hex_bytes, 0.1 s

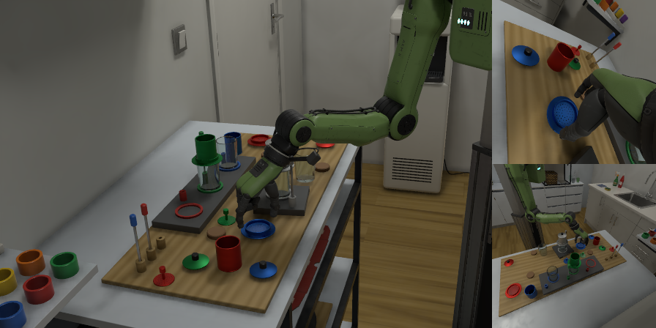R -17 658 1117, -4 99 10, -88 1 -47, 47, tips 15 4 125, 15 89 125, 6 44 74, -10 40 66. Base. Camera 709, -3 42 91, 100 6 0

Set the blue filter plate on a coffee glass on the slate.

80480082A8008008008CD7FF7C48007F38308008008008337F3800825800800800
